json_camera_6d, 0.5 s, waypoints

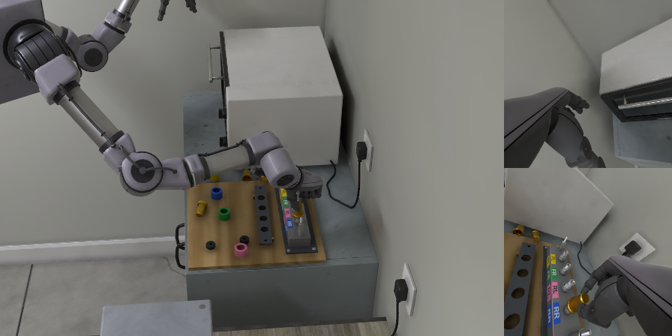R 126 93 1979, 7 78 62, 58 -54 62, 6, tips 15 31 124, 22 60 126, 5 44 65, -12 42 57, -28 40 52. L -236 -488 2390, 0 80 59, -82 34 -45, 96, tips 15 12 123, 26 -105 124, 5 -106 125, -16 -106 122, -40 -102 103. Base. Camera 1354, 0 -80 -59
{"right": {"position": [0.126, 0.093, 1.979], "rotation": [-0.815, -0.317, 0.485, 0.575, -0.538, 0.616], "gripper": 0.006, "thumb": [0.015, 0.031, 0.124], "index": [0.022, 0.060, 0.126], "middle": [0.005, 0.044, 0.065], "ring": [-0.012, 0.042, 0.057], "little": [-0.028, 0.040, 0.052]}, "left": {"position": [-0.236, -0.488, 2.390], "rotation": [0.568, 0.487, -0.664, -0.823, 0.340, -0.455], "gripper": 0.096, "thumb": [0.015, 0.012, 0.123], "index": [0.026, -0.105, 0.124], "middle": [0.005, -0.106, 0.125], "ring": [-0.016, -0.106, 0.122], "little": [-0.040, -0.102, 0.103]}, "base": [0.000, 0.000, 0.000]}

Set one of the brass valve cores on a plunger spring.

{"right": {"position": [0.126, 0.107, 1.990], "rotation": [-0.815, -0.323, 0.481, 0.576, -0.535, 0.618], "gripper": 0.000, "thumb": [0.016, 0.033, 0.124], "index": [0.022, 0.058, 0.126], "middle": [0.005, 0.044, 0.065], "ring": [-0.011, 0.041, 0.058], "little": [-0.027, 0.040, 0.052]}, "left": {"position": [-0.236, -0.488, 2.390], "rotation": [0.568, 0.487, -0.664, -0.823, 0.340, -0.455], "gripper": 0.096, "thumb": [0.015, 0.012, 0.123], "index": [0.026, -0.105, 0.124], "middle": [0.005, -0.106, 0.125], "ring": [-0.016, -0.106, 0.122], "little": [-0.040, -0.102, 0.103]}, "base": [0.000, 0.000, 0.000]}
